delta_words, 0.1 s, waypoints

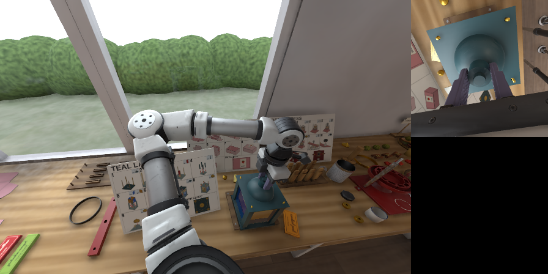R 215 441 288, 1 100 0, 11 0 -99, 33. Base. Head -7 39. Camera 674, 0 63 78, 100 0 0

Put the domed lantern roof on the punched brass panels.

R down 2 tipleft 1 open 16 B500500500 E499500
